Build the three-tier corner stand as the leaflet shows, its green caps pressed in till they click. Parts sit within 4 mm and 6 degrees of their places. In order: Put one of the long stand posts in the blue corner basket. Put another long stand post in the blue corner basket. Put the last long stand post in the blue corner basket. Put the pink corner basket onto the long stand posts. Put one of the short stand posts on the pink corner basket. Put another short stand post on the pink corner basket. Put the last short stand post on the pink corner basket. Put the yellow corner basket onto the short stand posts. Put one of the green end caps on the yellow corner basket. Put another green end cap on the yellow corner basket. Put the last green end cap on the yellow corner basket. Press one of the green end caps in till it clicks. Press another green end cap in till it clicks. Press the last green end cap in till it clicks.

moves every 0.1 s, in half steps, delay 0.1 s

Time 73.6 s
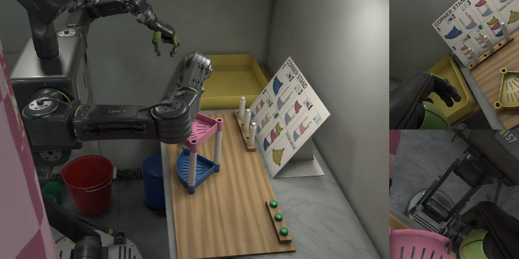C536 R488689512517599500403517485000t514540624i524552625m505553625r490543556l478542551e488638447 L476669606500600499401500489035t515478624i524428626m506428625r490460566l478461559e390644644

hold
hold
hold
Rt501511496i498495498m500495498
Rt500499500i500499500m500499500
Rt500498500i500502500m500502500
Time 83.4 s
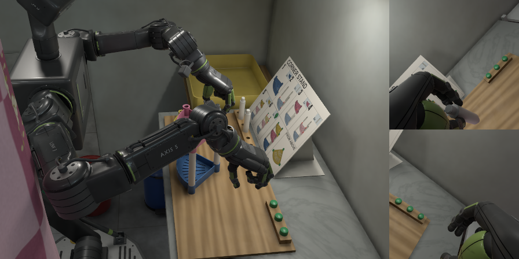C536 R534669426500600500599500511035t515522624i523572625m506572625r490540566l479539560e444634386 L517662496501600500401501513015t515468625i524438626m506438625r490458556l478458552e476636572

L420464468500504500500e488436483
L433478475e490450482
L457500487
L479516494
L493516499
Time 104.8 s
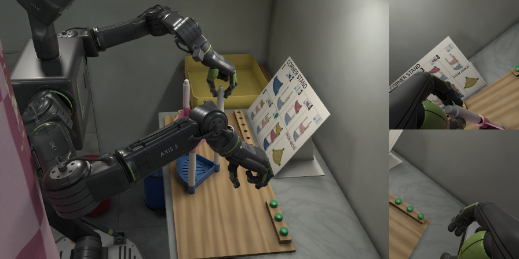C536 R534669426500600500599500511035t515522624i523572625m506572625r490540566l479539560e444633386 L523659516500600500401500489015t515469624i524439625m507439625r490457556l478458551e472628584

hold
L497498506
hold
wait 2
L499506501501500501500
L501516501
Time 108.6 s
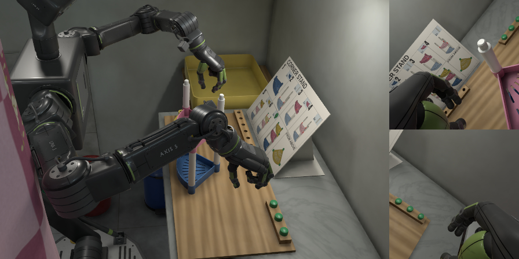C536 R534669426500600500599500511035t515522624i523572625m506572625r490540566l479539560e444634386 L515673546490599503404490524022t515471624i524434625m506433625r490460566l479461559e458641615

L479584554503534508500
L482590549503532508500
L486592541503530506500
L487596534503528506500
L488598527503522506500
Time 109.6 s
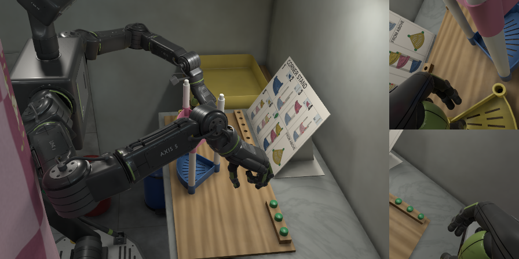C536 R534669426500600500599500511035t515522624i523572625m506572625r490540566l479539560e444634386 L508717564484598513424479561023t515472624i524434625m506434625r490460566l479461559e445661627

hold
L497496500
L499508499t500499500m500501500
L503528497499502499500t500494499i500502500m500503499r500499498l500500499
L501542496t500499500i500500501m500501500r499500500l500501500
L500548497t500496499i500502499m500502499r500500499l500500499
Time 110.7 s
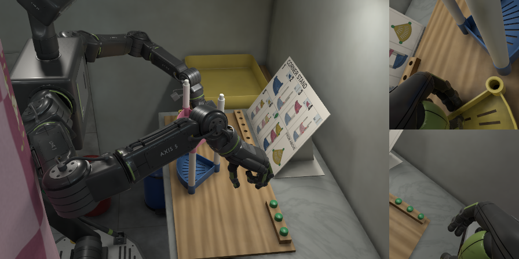C536 R534669426500600500599500511035t515522624i523572625m506572625r490540566l479539560e444634386 L509733563484598513424479562013t515466623i524438624m506438624r490460564l479461558e445668624

Li500497501r500500502l500500502
Lm500497501r500500502l500500502
Lt500495500i500504500m500505500r500500501l500500501
Li500505500
Lt500494500i500505500m500505500
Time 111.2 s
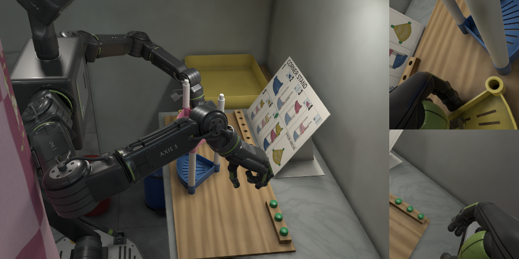C536 R534669426500600500599500511035t515522624i523572625m506572625r490540566l479539560e444634386 L509733563484598513424479562014t515467624i524438625m506439626r490460565l478461559e445668624

Lt500496500i500505500m500506500
Lt500496500i500505500m500505500
Lt500496500i500506500m500506500
Lt500495500i500506500m500501500
Lt500496498i500502499m500503498
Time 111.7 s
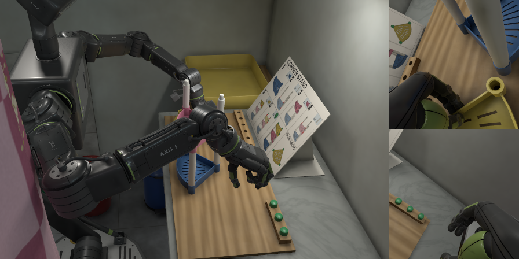C536 R534669426500600500599500511035t515522624i523572625m506572625r490540566l479539560e444634386 L509733563484598513424480562001t515462625i524445626m507446626r490460566l478461559e445668624

Lt501487495i498505497m499507496r500499498l501500498
Lt502479491i497508496m499510495r500500497
Lt502478490i498510495m499511494r500500497l501500497
Li498510496r500500497
Lr500500497l501500498
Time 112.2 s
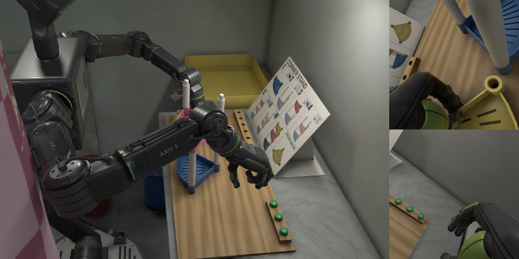C536 R534669426500600500599500511035t515522624i523572625m506572625r490540566l479539560e444634386 L509733563484598513424479562000t515460624i524446625m507447625r490460563l479461557e445668624

Lr500500497l500500498
Lr500500497l500500498
L499498501
L499494501r500499498l500499498
L497478503
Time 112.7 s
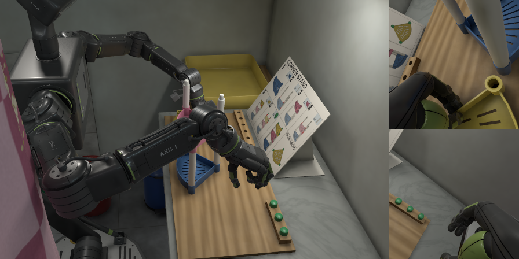C536 R534669426500600500599500511035t515522624i523572625m506572625r490540566l479539560e444634386 L509733563484598513424480562000t515460624i523446625m507447625r491460559l479461554e445668624

L495458506
L489442512500498500500r499499498l500499499
L481432518500496500500
L474416525500494500500
L468406531500492500500r500498499l500499499
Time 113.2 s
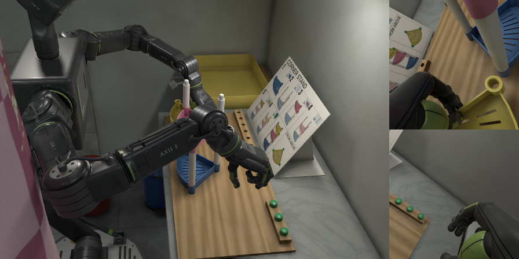C536 R534669426500600500599500511035t515522624i523572625m506572625r490540566l479539560e444634386 L506719566484598512423480560000t515460624i523446625m507447625r490459556l478459552e443663628

L468400531501492501500
L470400529500492503500
L477396522499492501500
L482396513
L487396502501498501500e511454497
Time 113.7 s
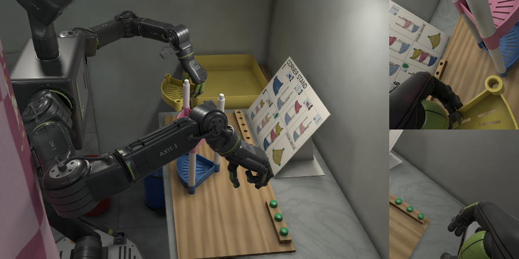C536 R534669427500600500599500511035t515522624i523572625m506572625r490540566l479539560e444634386 L500695572484598511419480555000t515460624i523446625m507447625r490457556l478458551e435652634

L493394493
L498392487
L498392484
L499390483
L499394483
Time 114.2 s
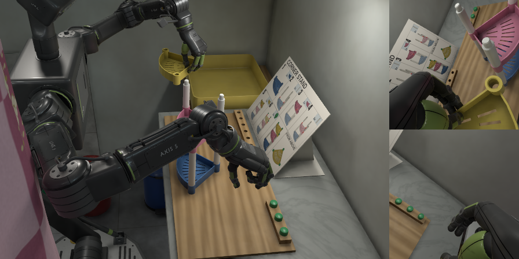C536 R534669426500600500599500511035t515522624i523572625m506572625r490540566l479539560e444634386 L499663570483598511418480554000t515460624i523446625m507447625r490457556l478458551e440641632

L504408476
L507424463500502500500
L513446446
L521466431500504500500
L526490417500506500500e546474442
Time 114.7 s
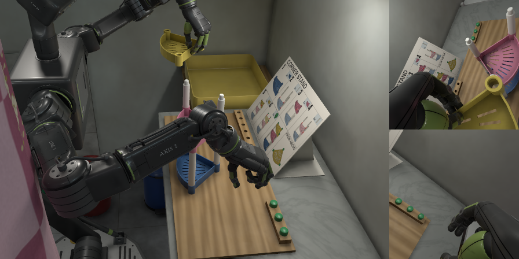C536 R534669427500600500599500511035t515522624i523572625m506572625r490540566l479539560e444634386 L501644561483598511419480555000t515460624i523446625m507447625r490457556l478458551e450629622

L530506407499506499500
L530510401499506499500
L531512400499506499500
L531512400499506499500
L531514403499506499500
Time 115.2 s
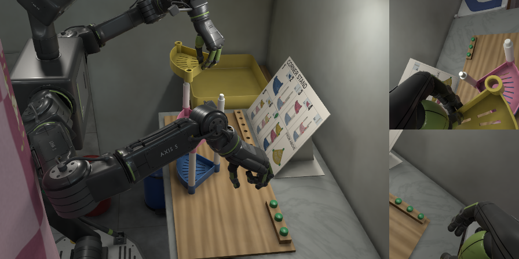C536 R534669426500600500599500511035t515522624i523572625m506572625r490540566l479539560e444633386 L511645533484598512422480560000t515460624i523446625m507447625r490457556l478458551e463625603

L530514404499508499500
L528512409499506499500
L522508427499504499500
L515504449499504499500
L505500477
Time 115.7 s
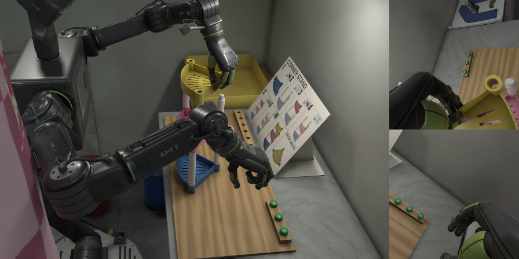C536 R534669426500600500599500511035t515522624i523572625m506572625r490540566l479539560e444633386 L519649509485598512426481564000t515460624i523446625m507447625r490457556l478458551e472624582

L498498496
hold
hold
L481506493
L467512485
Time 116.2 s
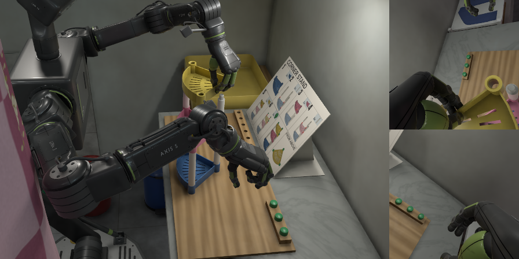C536 R534669427500600500599500511035t515522624i523572625m506572625r490540566l479539560e444633386 L520649507485598512426481564000t515460624i523446625m507447625r490457556l478458551e472624579

L473514488
L484512496
L492512500
L496512504
L497514503
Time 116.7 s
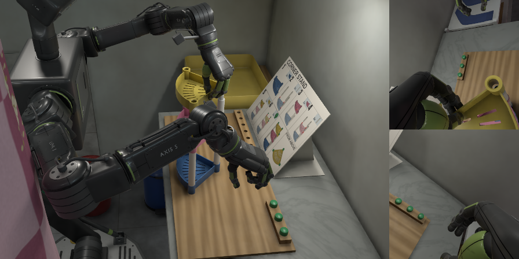C536 R534669426500600500599500511035t515522624i523572625m506572625r490540566l479539560e444633386 L515653504485598512426481565000t515460624i523446625m507447625r490457556l478458551e473626580

L497516503
L496520502497502500500
L496520502496502499500
L497510503
L497502503
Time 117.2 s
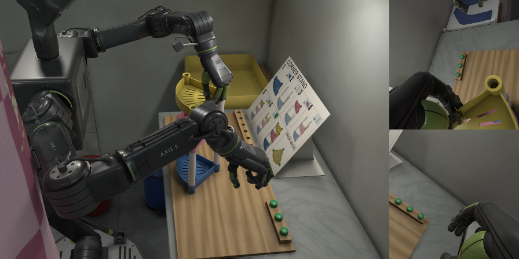C536 R534669426500600500599500511035t515522624i523572625m506572625r490540566l479539560e444633386 L515659504486599510426483566000t515460624i523446625m507447625r490457556l478458551e473629582

L497500503
hold
Lt501484494i499507497m499507497
Lt500494498i500502499m500503499
Lt500501500i500499500m500499500
Lt500503500i500497500m500497500
Lt500504500i500495500m500495500
Lt500510500i500490500m500489500r500502504l500502504
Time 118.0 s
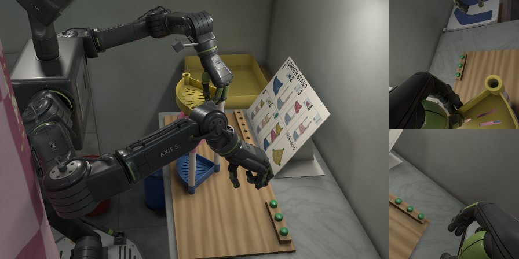C536 R534669426500600500599500511035t515522624i523572625m506572625r490540566l479539560e444633386 L515659504486598510426483565003t515463624i523444625m507445625r490457556l478458551e473629582

Lt500508500i500492500m500491500r500501504l500501503
Lt500505500i500496500m500495500r500502507l501502505
R500500503t500499500i500501500m500501500 L496492502t500505500i500495500m500495500r500501504l501500503
R510516510 L497470503t500508500i500493500m500493500r500500503l500500503
R523534516 L497446503r500500502l500500502
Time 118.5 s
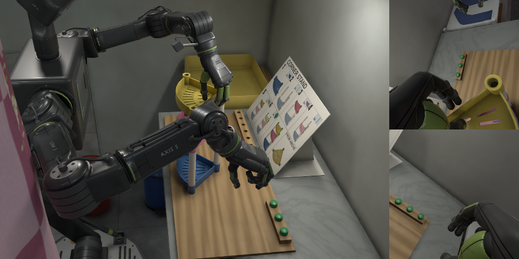C536 R534669427500600500599500511036t515522624i523572625m506572625r490540566l479539560e444633386 L515658504486598510426483565024t515473624i523433625m507433625r490459563l479460556e473629582

R535554522 L495428511r500500502
R543566524 L489428523r500500502
R548576528 L483442547r500500502l500500501
R549576530e549506532 L475466570500496500500r500501501
R552574530e552508538 L469492591499490499500
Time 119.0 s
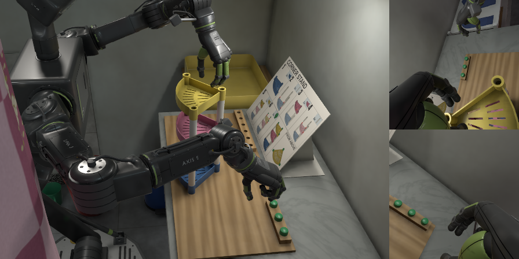C536 R546687432500600500599500511036t515521624i523572625m506573626r490540566l479539560e453636391 L512642511486599510426483565035t515478624i524429625m507429625r490459566l478460559e470621583

R555570529 L465512602497482497500l501501501
R559570528 L465522604497476494500
R563566526 L465524602497472494500
R559566522499502499500 L466524600498470496500
R551566518 L465526602498468496500
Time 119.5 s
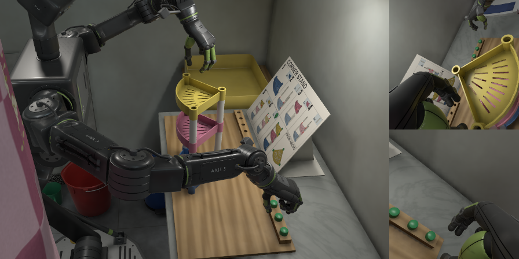C536 R562707440499600500599501511037t515521624i523573625m506573626r490540566l479539560e468641403 L504646538489599505414488549035t515478624i523429625m507429625r490460566l479461560e460626609

R534556513 L465528602498468496500
R516544509 L465528602498466493500
R504522504 L465526599498466493500e420520568
L463528600500468494500
L465528599500468494500
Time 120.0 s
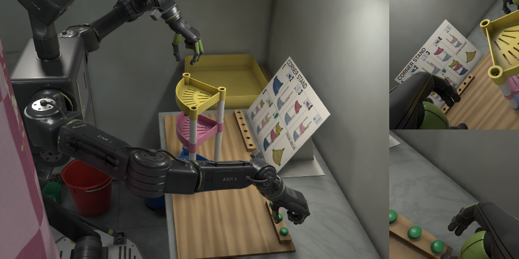C536 R568719443500600500599500511037t515521624i523573625m506573626r490540566l479539560e476649413 L495654565494600500402494520035t515478624i523429625m507429625r490460566l479461560e441633630

L466530600501468496500
R499498499 L468528599503472494500
L468528599501476496500
L468528596501482496500
L469528591503486497500
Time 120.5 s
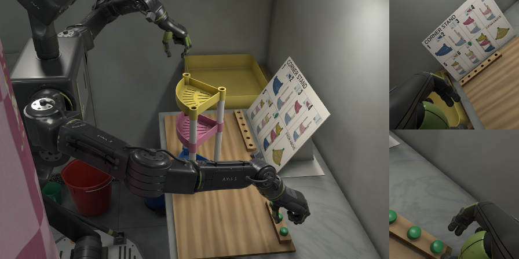C536 R568719442500600500599500511037t515521624i523573625m506573626r490540566l479539560e476649413 L486663592499600499400499494035t515478624i523429625m507429625r490460566l479461560e414641642

L474524572
L482520551500498500500
L491510527
L496502507
hold
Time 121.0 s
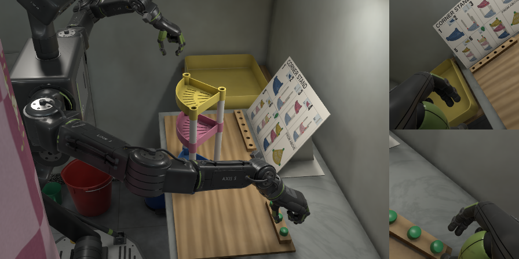C536 R568719443500600499599500511037t515521624i523573625m506573626r490540566l479539560e476649413 L481668607500600500401500489035t515478624i523429625m507429625r490460566l479461560e395644644

hold
hold
hold
R497496500 L497498497
R497496500 L498498496
R497496500
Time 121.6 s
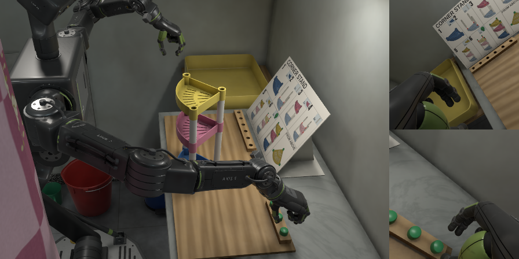C536 R568719443500600499599500511037t515521624i523573625m506573626r490540566l479539560e476649413 L481668607500600500401500489035t515478624i523429625m507429625r490460566l479461560e395644644

hold
hold
R497522500t500503500m500498499
R497548500t501507499i500498500m500496499r500500499l500500499
R497558500t500502500i501500500m500499500r499500500l501500500
R499548501t500506499i500497500m500497500r500500499l501500499e509522517
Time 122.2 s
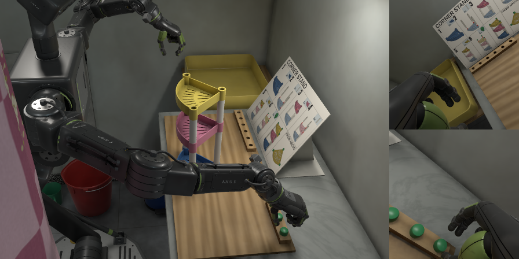C536 R568724443500600499599500510032t515524624i523572625m506571625r490540566l478539559e476651414 L481668607500600500401500489035t515478624i523429625m507429625r490460566l479461560e396644644

R499526501t500497501i500499501m500501501r500500501l500500501
R499508499m500501500
hold
Rt500505500i500493500m500495500
R497496500m500495500
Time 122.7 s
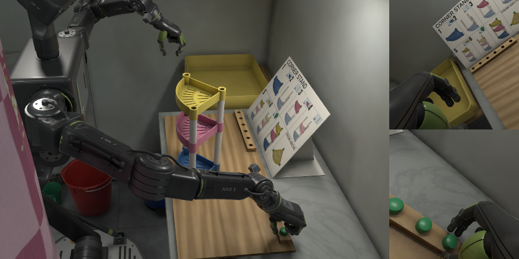C536 R568731443500600500599500510032t515523625i524571626m506571625r490540566l478539560e477654416 L481668607500600500401500489035t515478624i523429625m507429625r490460566l479461560e396644644

Rt500506499i500493499m500495500
Rt500505500i500493499m500495500
Rt500501500i500498500m500495500
Rm500499500
Rt500506498i499497499m500499499r500500499l501500499
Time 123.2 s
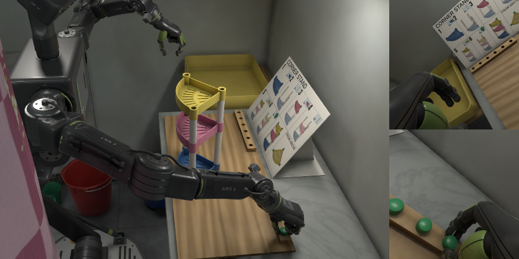C536 R568731443500600500599500511020t515529625i524563626m506564626r490540566l478539560e477654416 L481668607500600500401500489035t515478624i523429625m507429625r490460566l479461560e396644644

Rt501511497i499494498m500497498r500500497l501500497
Rm500496498
Ri499493498m500495498r500500497l501500497
Rr500500497l501500497
Ri499494498r500500497
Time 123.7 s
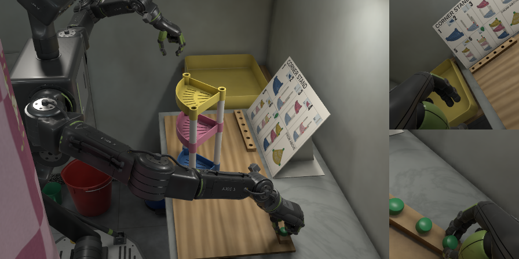C536 R568731443500600499599500511018t515530624i524562626m506564625r490540563l479539557e477654416 L481668607500600500401500489035t515478624i523429625m507429625r490460566l479461560e396644644

Rr500500497l500500498
Rr500500497l500500498
R497484500
R497470500r500501498l500501498
R494450500
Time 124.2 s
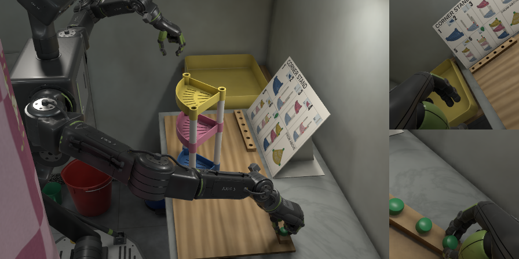C536 R568730443500600499599500511018t515530624i524562625m506564625r490540559l479539553e477654416 L481668607500600500401500489035t515478624i523429625m507429625r490460566l479461560e396644644

R492434503
R486416515r499501499l500501499
R480404525e488448483
R469402536t501511497r500501499l500501499e485444483
R460408545t501512497i499493498m500494498r500501499e487450488
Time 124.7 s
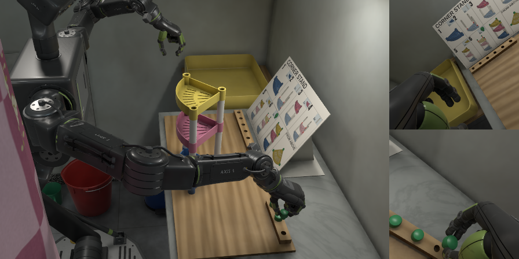C536 R566711446500600499599500510018t515530624i524562625m506564625r490541557l478541551e474644411 L481668607500600500401500489035t515478624i523429625m507429625r490460566l479461560e396644644

R455416554t502513496e488458492
R452422557t502514496i499492498r500501499e490460496
R449426560e493460502
R448426564e495460506
R447428565501498501500m499493498e499460513
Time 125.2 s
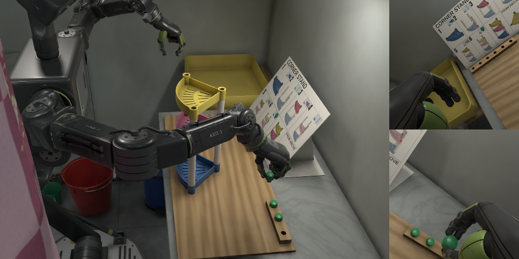C536 R555691459501600499599499510017t515530624i524562626m506564625r490543556l478541551e471632408 L481668607500600500401500489035t515478624i523429625m507429625r490460566l479461560e396644644

R447428565
R447428562
R447428562
R447428562
R447428565t501512497i498493498m500495498
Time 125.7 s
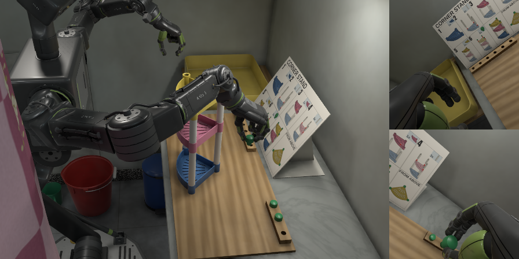C536 R540669478501600500599500511017t515530624i525562626m506563625r490543556l478541551e470621412 L481668607500600500401500489035t515478624i523429625m507429625r490460566l479461560e396644644

R448428564t501513496e503452538
R447428562t501512497e498448542
R444434565
R443440570
R441446577
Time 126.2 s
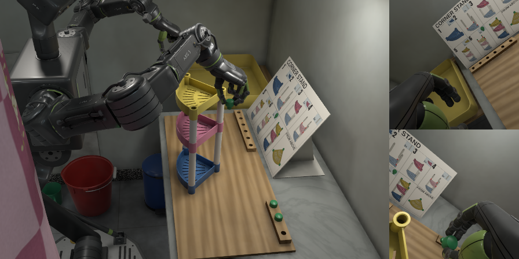C536 R526651496500600500599500511017t515530624i524562626m506563625r490543556l478541551e470609422 L481668607500600500401500489035t515478624i523429625m507429625r490460566l479461560e396644644

R442458580t502514496
R440470581e499460568
R439480583m500494498e495462572
R438492587t501514496i499492497e498472578
R440502587e498480581
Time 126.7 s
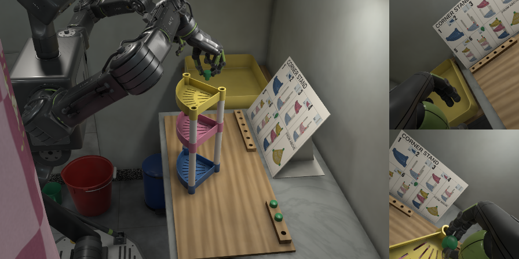C536 R512641516500600499599500511017t515530624i524562626m506563625r490543556l478541551e470598440 L481668607500600500401500489035t515478624i523429625m507429625r490460566l479461560e396644644

R446506578
R454510566
R469518542 L498496496
R484522520
R493514504
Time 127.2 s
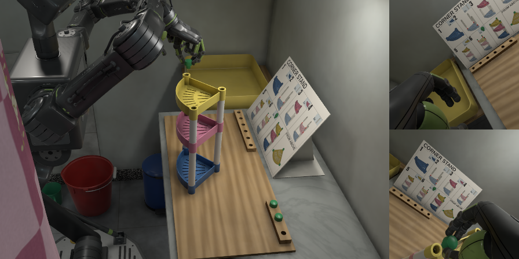C536 R497643538500600499599500511017t515530624i524561625m506563625r490543556l478541551e469594457 L481668607500600500401500489035t515478624i523429625m507429625r490460566l479461560e396644644

R496504499
hold
hold
R498504493497500500500
R498512490494500500500
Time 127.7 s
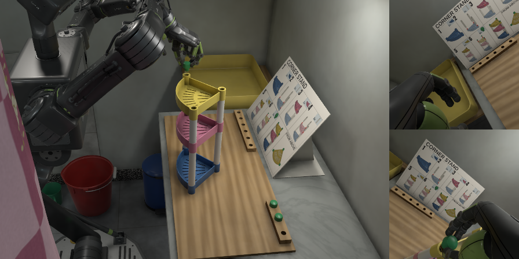C536 R496646539500600500599500511017t515530624i524561625m506563625r490543556l478541551e470595459 L481668607500600500401500489035t515478624i523429625m507429625r490460566l479461560e396644644

R498514490494500500500
R498514493
R498520496
R497524497
R497516497
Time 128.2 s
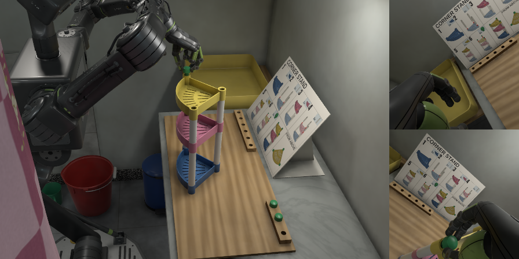C536 R496650538500600496599500511017t515530624i524561625m506563625r490543556l478541551e471596459 L481668607500600500401500489035t515478624i523429625m507429625r490460566l479461560e396644644

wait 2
Rt501507498i499496499m500497499
Rt500499500i500499500m500499500
Rt500498500i500502500m500502500
Rt500496500i500504500m500505500
Rt500494500i500509500m500507500r500499502l500499501
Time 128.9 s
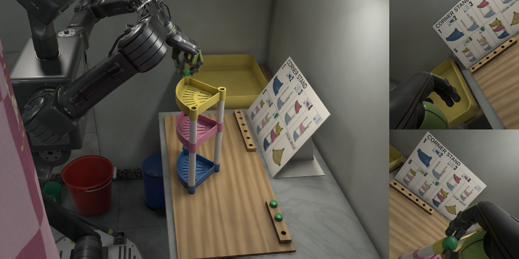C536 R496652538500600496599500511020t515528624i524562625m506564625r490543556l478541551e471597459 L481668607500600500401500489035t515478624i523429625m507429625r490460566l479461560e396644644

Rt500496500r500498506l501497503
Ri500504500r500498506l501498505
Rr500499502
R497482497t500497500i499502500m501502500r500499503l500500502
R497458497r500499503l500500502e486482503
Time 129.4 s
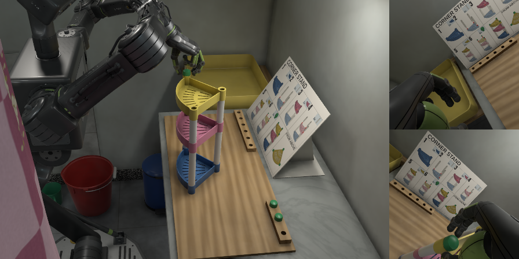C536 R496652538500600496599500511032t515523624i524570625m506571625r490540561l479539555e471597459 L481668607500600500401500489035t515478624i523429625m507429625r490460566l479461560e396644644

R504440490r500500502
R511436477i500501500m500501500r500500502l500500502
R524448460
R539470438r500500502l500500502
R551494422
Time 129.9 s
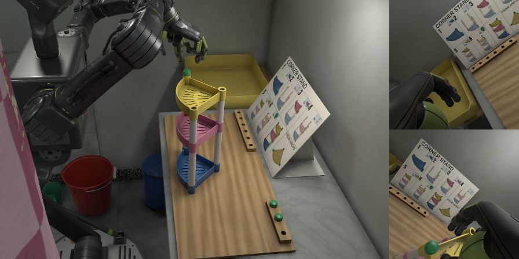C536 R499639534500600496599500511037t515521624i523573625m507573626r490540565l478539558e469593455 L481668607500600500401500489035t515478624i523429625m507429625r490460566l479461560e396644644

R555512415e506522429
R558524415e505526431
R558532420501500499500e508532436
R559540423e508538439
R557544425
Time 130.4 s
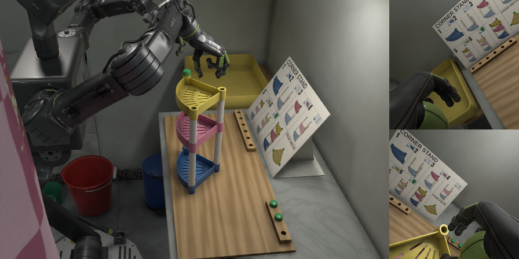C536 R513642515500600497599501511037t515521624i523573625m507573626r490540566l478539559e471600436 L481668607500600500401500489035t515478624i523429625m507429625r490460566l479461560e396644644

R559550426
R559550432
R559554432503502500500
R557554433e502540463
R557556433501500499500e500536467
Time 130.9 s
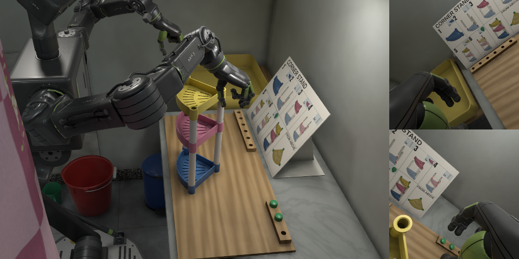C536 R531657494500600498599501511037t515521624i523573625m507573626r490540566l478539559e473612422 L481668607500600500401500489035t515478624i523429625m507429625r490460566l479461560e396644644

R557554433
R559556432
R559556435
R559558435
R556560435501500499500
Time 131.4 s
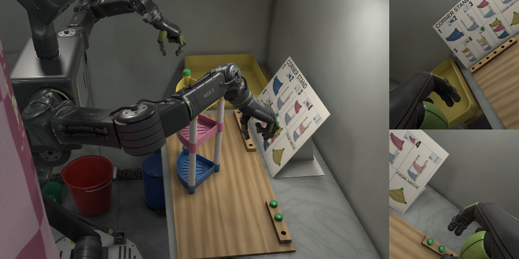C536 R548673476500600498599501511037t515521624i523573625m507573626r490540566l478539559e473623415 L481668607500600500401500489035t515478624i523429625m507429625r490460566l479461560e396644644

R553566438e507536496
R548570446
R541578453
R533588462
R523594472501500499500
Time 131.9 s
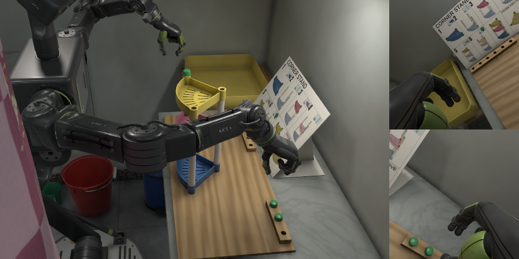C536 R562692461499600499599501511037t515521624i523573625m507573626r490540566l478539559e476634414 L481668607500600500401500489035t515478624i523429625m507429625r490460566l479461560e396644644

R516596480e515548514
R510586487e510538515
R503568494
R496544499
R499512499
